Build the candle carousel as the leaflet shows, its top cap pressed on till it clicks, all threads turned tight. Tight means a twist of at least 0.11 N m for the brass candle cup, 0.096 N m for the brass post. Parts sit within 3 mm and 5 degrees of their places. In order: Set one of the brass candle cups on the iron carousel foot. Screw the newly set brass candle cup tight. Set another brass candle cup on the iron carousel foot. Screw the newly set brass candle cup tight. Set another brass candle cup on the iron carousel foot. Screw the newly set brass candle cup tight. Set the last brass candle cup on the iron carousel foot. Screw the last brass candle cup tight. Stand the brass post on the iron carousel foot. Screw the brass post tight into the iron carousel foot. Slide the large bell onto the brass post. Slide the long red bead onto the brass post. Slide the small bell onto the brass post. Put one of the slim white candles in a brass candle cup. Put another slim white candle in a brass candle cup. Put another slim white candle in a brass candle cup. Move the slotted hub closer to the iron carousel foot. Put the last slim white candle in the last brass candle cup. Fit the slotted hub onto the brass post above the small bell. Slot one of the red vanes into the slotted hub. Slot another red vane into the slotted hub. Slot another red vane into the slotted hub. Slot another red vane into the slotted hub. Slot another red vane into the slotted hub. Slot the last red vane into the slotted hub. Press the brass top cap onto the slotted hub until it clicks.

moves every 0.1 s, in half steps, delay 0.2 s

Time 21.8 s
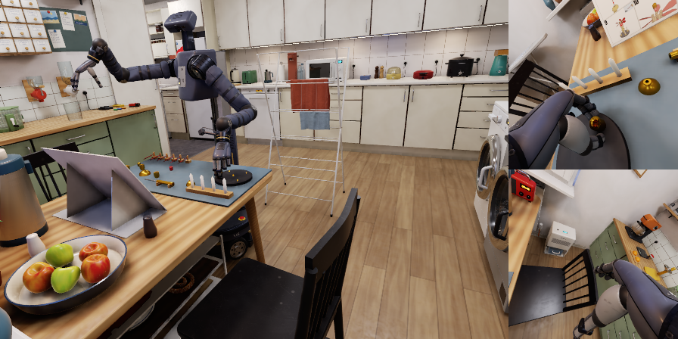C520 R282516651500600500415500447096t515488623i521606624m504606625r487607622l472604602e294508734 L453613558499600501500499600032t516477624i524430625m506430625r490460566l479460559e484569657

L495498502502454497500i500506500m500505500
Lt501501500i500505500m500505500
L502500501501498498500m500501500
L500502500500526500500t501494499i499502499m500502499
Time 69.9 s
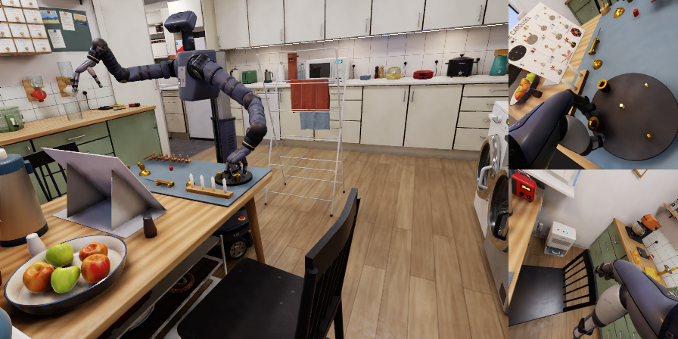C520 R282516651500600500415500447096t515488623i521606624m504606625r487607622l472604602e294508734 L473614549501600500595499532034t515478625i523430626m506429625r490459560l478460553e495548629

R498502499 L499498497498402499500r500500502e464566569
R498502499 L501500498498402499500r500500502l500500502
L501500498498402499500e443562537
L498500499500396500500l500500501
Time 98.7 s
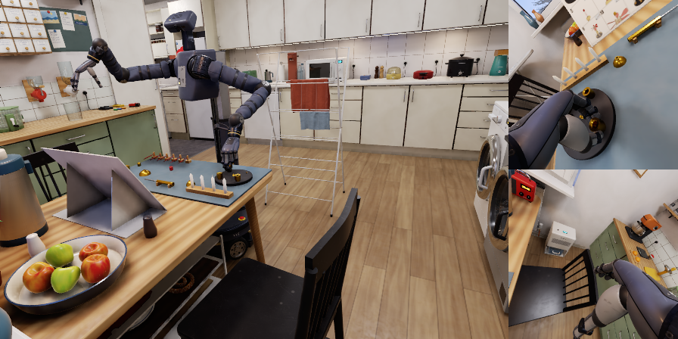C520 R282517650500600500415500447096t515488623i521606624m504606625r487607622l472604602e294508734 L462613578501600500539500592017t514471624i524438626m506440625r491460558l479460553e509537665

L503500504502562501500e500500475
R500500500 L503500504500564500500e489526483
L501500503500576500500t502488497m500508497r500498499l500499499e472560480
L501500503502590501500e457578467
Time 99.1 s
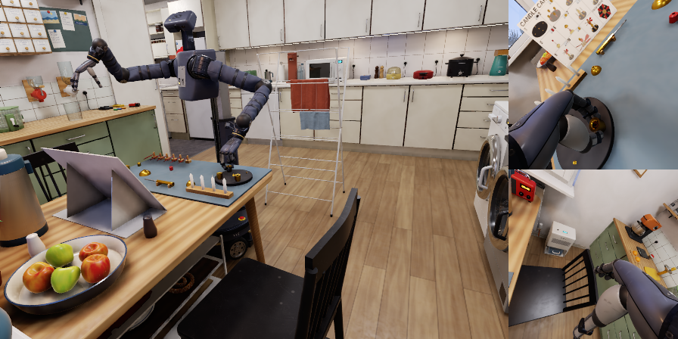C520 R282517650500600500415500447096t515488623i521606624m504606625r487607622l472604602e294508734 L462613578501600500575500566017t515471624i524438626m506440625r490459556l479459551e510535660

L503500504502602501500e456566439
L503500504503612499500
L503500504503590499500t501494499i499505499m500504499
Lt500499500i500499500m500499500
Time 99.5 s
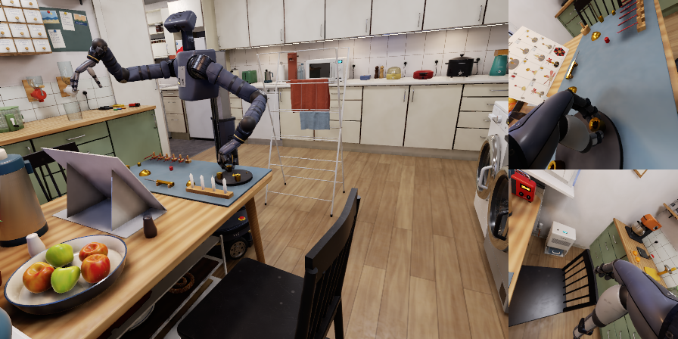C520 R282517650500600500415500447096t515488623i521606624m504606625r487607622l472604602e294508734 L462614578500600499600500505017t515471624i524438626m506440625r490457556l478458551e502548653

L505500503501480498500t500501500i500498500m500498500
L504500505501424498500t500502500i500497500m500497500
L503500504500390500500t500504500i500497500m500497500
R500498504 L502500501500380500500t500506500i500493500m500492500r500501502l500501501e485532613
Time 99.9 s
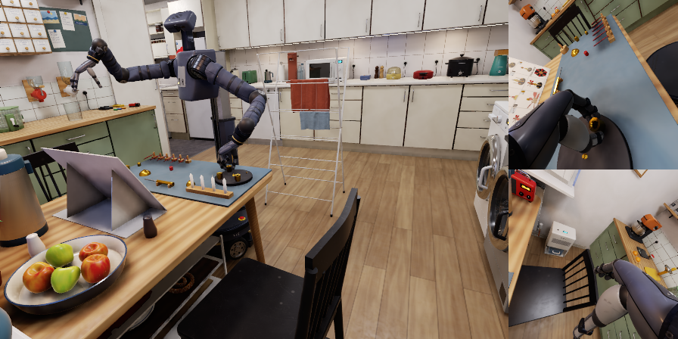C520 R282517650500600500415500447096t515488623i521606624m504606625r487607622l472604602e294508734 L462614578500600500599500490021t515472625i524435626m506437626r490457556l478458551e501547644

R499500502 L501500498500380500500t500503500i500495500m500493499r500502506l500501503e463546608
L499498497498382499500r500501504l501503504e443558599
L497498496498384499500m500499499r500503504l501501506e418572585
L499498497497384501500m500501500r500501505l500500504
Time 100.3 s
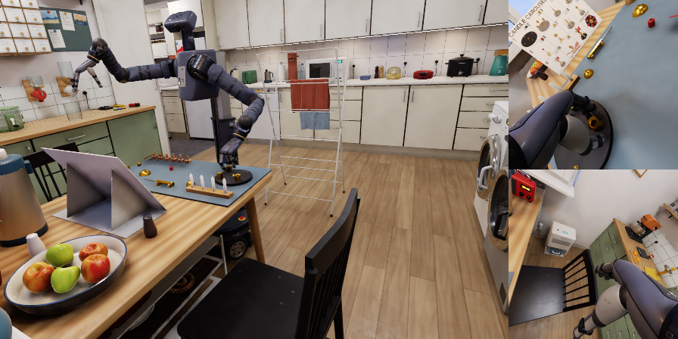C520 R282516651500600500415500447096t515488623i521606624m504606625r487607622l472604602e294508734 L462614579500600501574499568033t515477625i524429626m506429626r490459559l478460553e498554666

L499498497497384501500l500500503
L498498499498386499500r500499503l500500502e377576516
L499498497499386497500r500500502e412552490
L501498498499384497500l500500501e449534465
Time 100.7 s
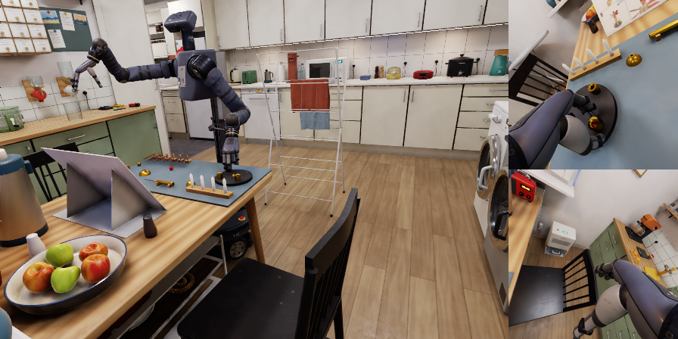C520 R282517651500600500415500447096t515488623i521606624m504606625r487607622l472604602e294508734 L462614579499600501490499600033t515477625i524429626m506429625r490460565l478461558e471574681

L502498497499380497500e479522436
L502496497499378497500e494516412
L503496495497378496500t500494500i500508499m500505500e460524403
L502496497499378497500
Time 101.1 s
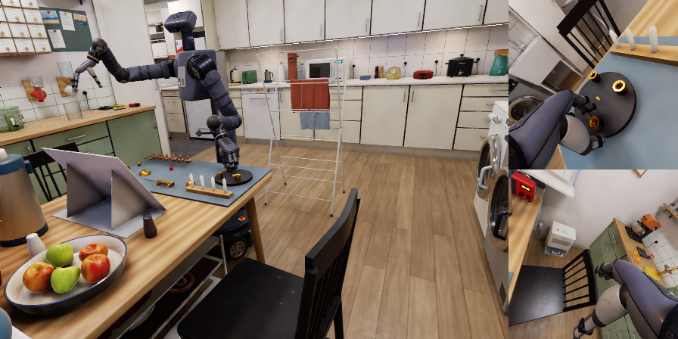C520 R282516651500600500415500447096t515488623i521606624m504606625r487607622l472604602e294508734 L462614579499600501426499567033t515477625i524429626m506429625r490460566l478461559e465579674

L498496499500390500500t500495500i499507500m500505500e403524412
L498496499499432497500t500500499i499505500m500505500
L501498498499474497500t500501500i499500500m500505500
Li500500499m500506500
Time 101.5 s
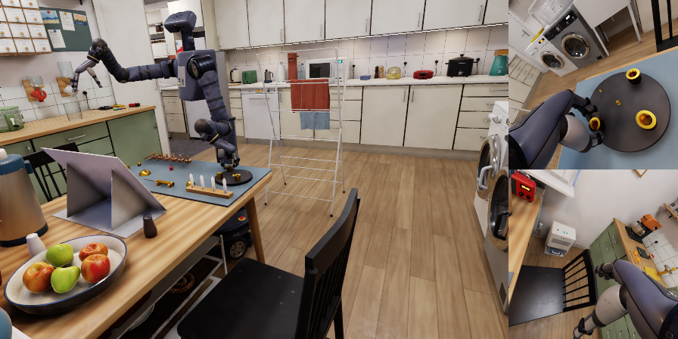C520 R281517650500600500415500447096t515488623i521606624m504606625r487607622l472604602e294508734 L462614578499600500400499494022t515472625i524436626m506435626r490460566l478461559e451584656

Lt501496499i500504499m500501499
Lt501489498i500507499m500502498r500499498l501500499
L498500499t501491498i499505499m500501498r500500497l501499497
L500500500500530500500t501491498i499505499m500503499
